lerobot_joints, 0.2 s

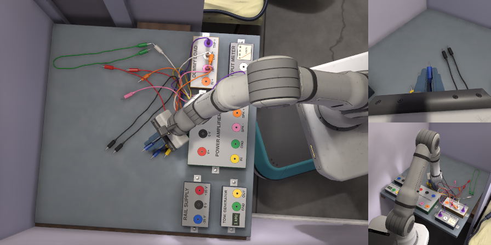R joints 12 40 124 142 36 8, 640 -40 67, 73 22 -65, 33 -94 6, 11. Torso joints 507. Base. Camera 551 51 1427, -2 -9 -100, -96 27 -1
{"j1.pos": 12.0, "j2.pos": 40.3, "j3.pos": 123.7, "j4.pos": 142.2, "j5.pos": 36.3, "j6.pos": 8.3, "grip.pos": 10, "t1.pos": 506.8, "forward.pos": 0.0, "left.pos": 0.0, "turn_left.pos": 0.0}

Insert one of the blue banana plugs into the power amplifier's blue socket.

{"j1.pos": 11.8, "j2.pos": 31.1, "j3.pos": 128.5, "j4.pos": 140.0, "j5.pos": 27.4, "j6.pos": 5.5, "grip.pos": 0, "t1.pos": 506.8, "forward.pos": 0.0, "left.pos": 0.0, "turn_left.pos": 0.0}
